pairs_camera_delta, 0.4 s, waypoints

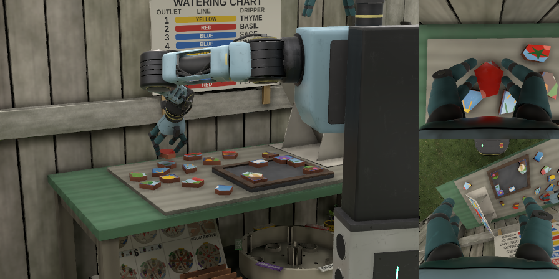R 346 -372 1731, 1 97 23, -99 4 -13, 112, tips 19 -66 131, 19 66 131, -19 66 131, -19 -66 131. L -142 23 1922, -24 70 67, 89 -11 43, 40, tips 19 28 131, 19 -28 131, -19 -30 132, -19 31 132. Base. Camera 545, -1 -97 -23

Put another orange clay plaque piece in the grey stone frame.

R: position x=+0 y=+0 z=+0 rotation rx=+0.1 ry=+0.0 rz=+0.0 | L: position x=+149 y=+6 z=-37 rotation rx=-0.1 ry=+38.7 rz=+9.0 thumb thumb_x=+0 thumb_y=+0 thumb_z=+0 index index_x=+0 index_y=+0 index_z=+0 middle middle_x=+0 middle_y=+9 middle_z=-2 ring ring_x=+0 ring_y=-9 ring_z=-2 | base forward=+0 left=+0 turn_left=+0.0
